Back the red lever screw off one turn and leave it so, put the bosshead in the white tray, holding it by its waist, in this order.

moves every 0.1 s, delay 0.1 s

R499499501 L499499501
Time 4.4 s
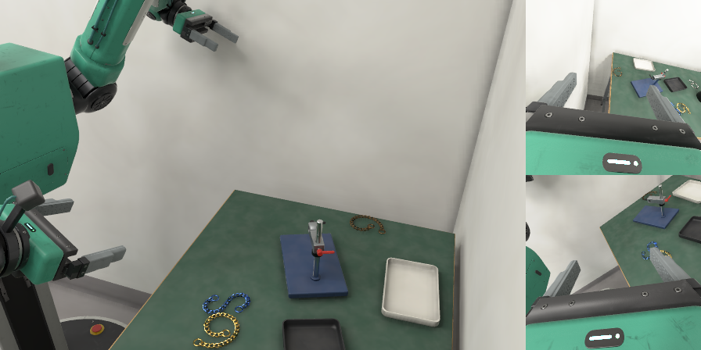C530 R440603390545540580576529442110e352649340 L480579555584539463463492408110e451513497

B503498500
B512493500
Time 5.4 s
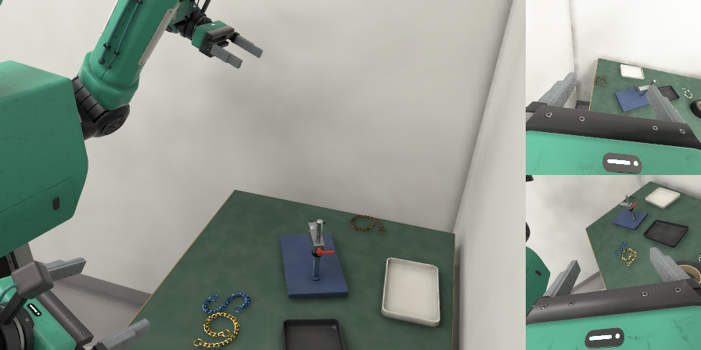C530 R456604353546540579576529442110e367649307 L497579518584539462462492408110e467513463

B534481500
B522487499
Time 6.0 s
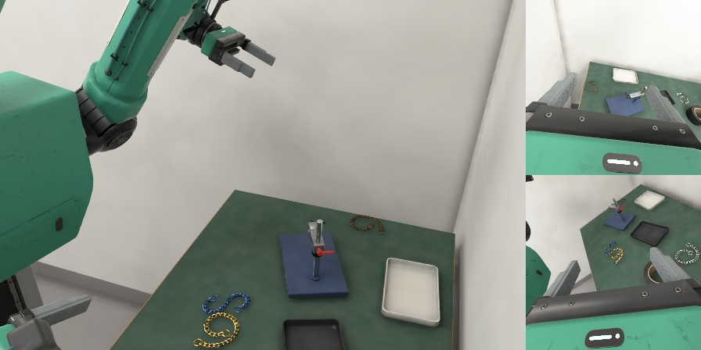C530 R462603340546540579576529442110e374649290 L503579505584539462462492408110e475513447

hold
hold
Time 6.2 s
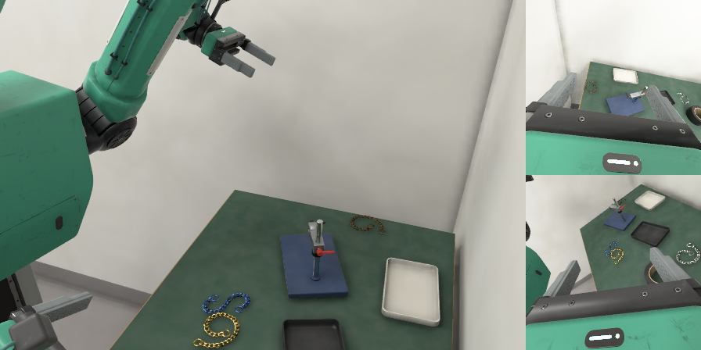C530 R463603340546540579576529442110e375649290 L504579505584539462462492408110e475513446

hold
hold
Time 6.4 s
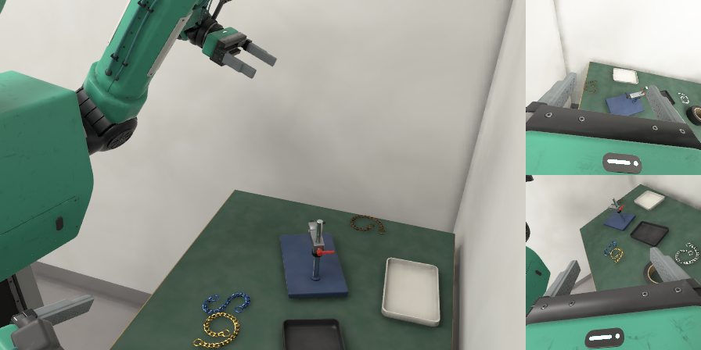C530 R463603340546540579576529442110e375649290 L504579505584539462462492408110e475513446

hold
hold
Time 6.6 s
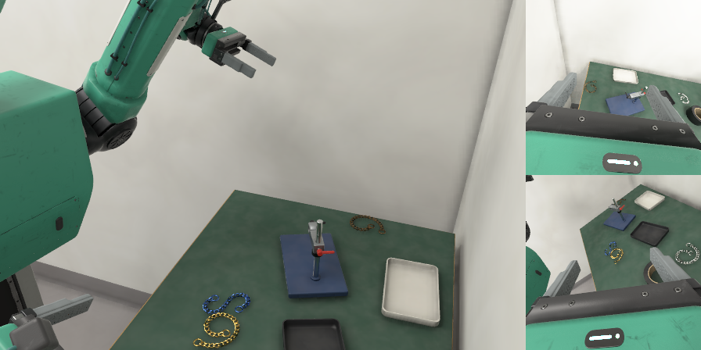C530 R462603340546540579576529442110e375649290 L503579505584539462462492408110e475513446

hold
Le490494500
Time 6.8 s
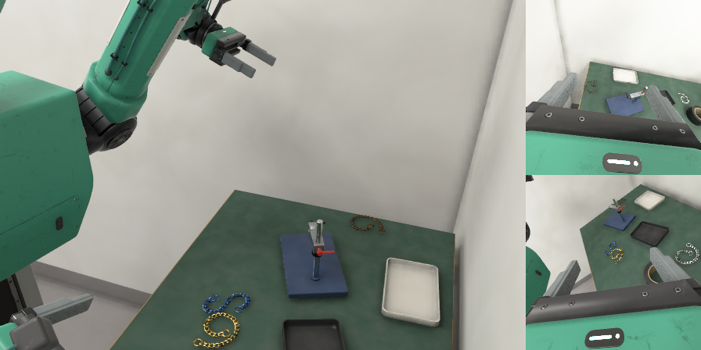C530 R463603340546540579576529442110e375649290 L504579505584539462462492408110e475513446

Le477485503
Le471481505
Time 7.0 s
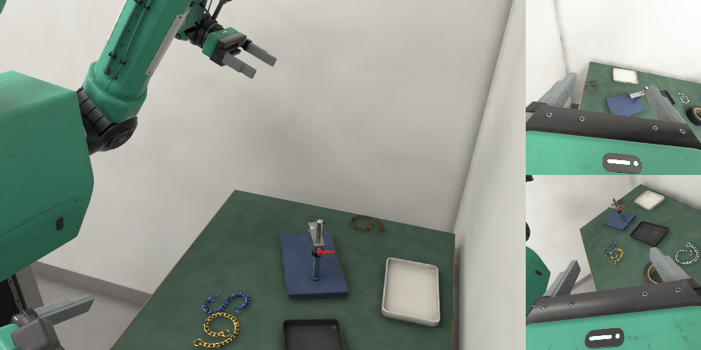C530 R463603340546540579576529442110e375649290 L504579505584539462462492408110e470510447

Le469482506
L498499501e469483507
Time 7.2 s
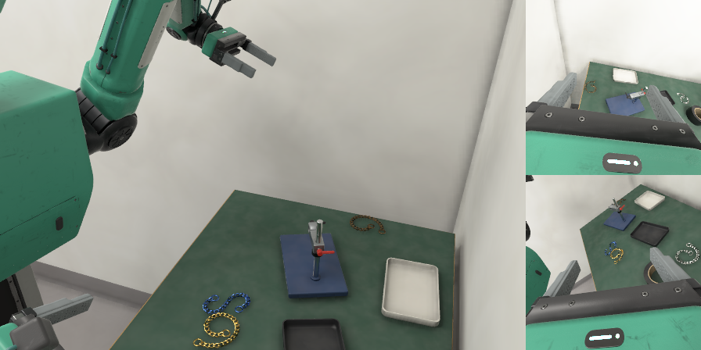C530 R462603340546540579576529442110e375649290 L503579505584539462462492408110e467508448

R501498502500500500460 L500501499501500501460e475488504
R506495508500499499460 L502504495503502502460e490497495
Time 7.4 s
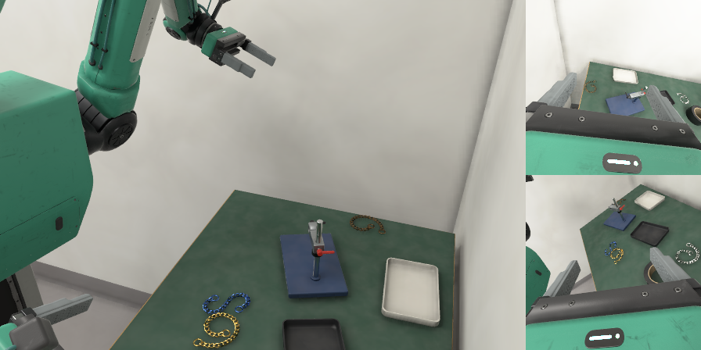C530 R462603340546540579576529442108e375649290 L503579505584539462462492408109e460504450

R513492515499498499460 L505509489506504503460e503505484
R521488523498497499460 L509515483509506504468
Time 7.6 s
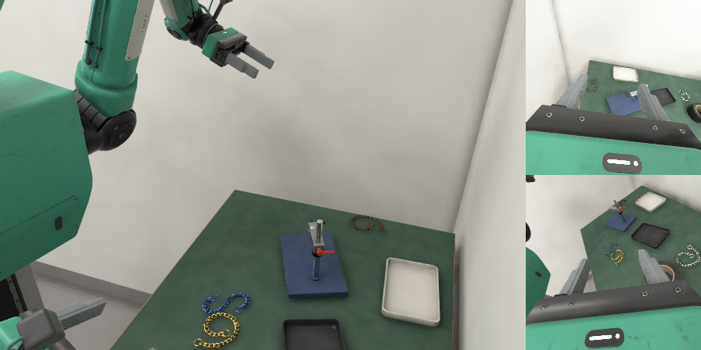C530 R465602343545540580577528443058e379648291 L505581502582542461459495409067e457503448

R527485530498496498460 L511519479511507506500
R531485535499495497462 L511520477512508506500
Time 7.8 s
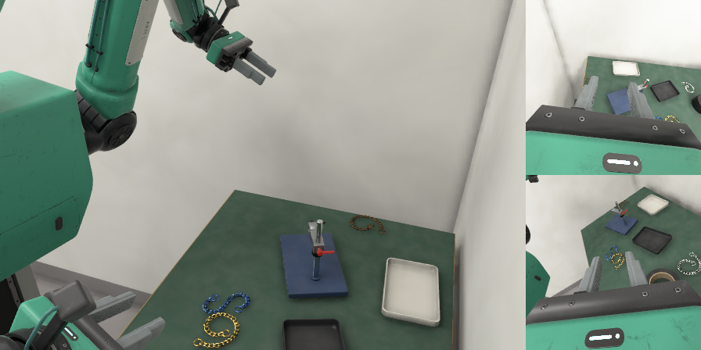C530 R470599347543541580578527444027e383646292 L507584499579547461456499410046e459504446

R532486537499495497500 L510520476512509506500
R532489537498495497500 L510520476512510506500
